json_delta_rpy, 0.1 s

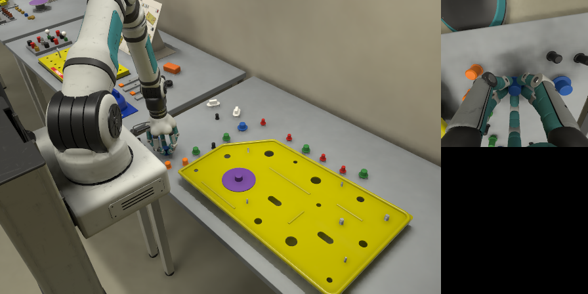R 381 354 -19, 0 0 -100, 84 54 0, 24, tips 0 -19 146, 19 -6 148, 11 16 147, -12 17 147, -20 -7 148. Base. Camera -93 -666 885, 44 63 -64, 79 -61 -6

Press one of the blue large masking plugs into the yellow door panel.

{"arm": {"grip": 0.05, "thumb": {"thumb_x": 0.0, "thumb_y": 1.6, "thumb_z": -2.0}, "index": {"index_x": -6.2, "index_y": 2.2, "index_z": -3.5}, "middle": {"middle_x": -2.7, "middle_y": -3.9, "middle_z": -2.8}, "ring": {"ring_x": 3.5, "ring_y": -5.7, "ring_z": -3.8}, "little": {"little_x": 6.3, "little_y": 2.2, "little_z": -3.4}}}
